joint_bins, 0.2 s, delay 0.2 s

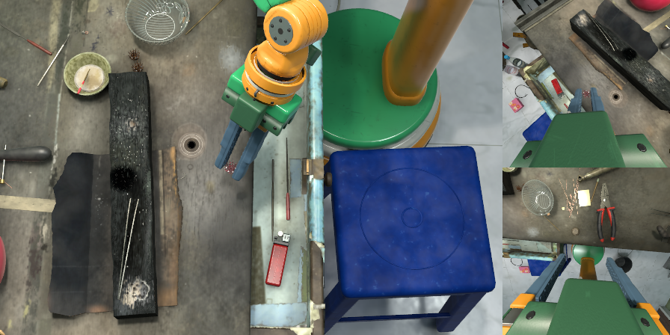R joints 95 -3 -76 96 96 -103 101, 274 50 183, 0 0 -100, 0 -100 0, 80. L joints 93 -7 113 127 133 62 101, 279 441 73, 30 40 -87, 83 -56 2, 16. Torso joints 733. Camera 260 739 947, -1 -32 -95, -100 -2 1

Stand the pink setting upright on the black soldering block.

128 128 128 129 128 128 128 255 130 129 130 94 106 108 163 39 128
